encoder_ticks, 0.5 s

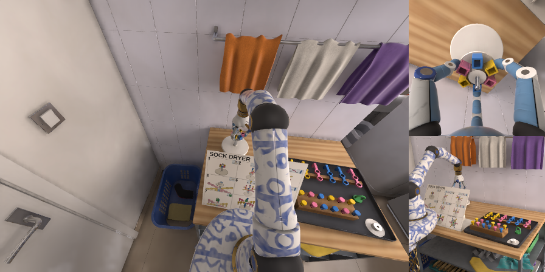R joints -11 48 -8 70 7 62 -88, 635 71 158, 0 1 -100, -1 100 1, 68, tips 0 -42 147, 37 22 147, -36 21 147. Torso joints 594. Base. Camera 20 165 796, 66 11 -74, 17 -99 0
1920,2597,1960,2849,2128,2748,1049,68,0,-42,147,37,22,147,-36,21,147,594,0,0,2048

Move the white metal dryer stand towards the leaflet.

2012,2529,1961,2951,2120,2718,952,53,0,-15,138,1,1,131,-1,0,131,594,0,0,2048
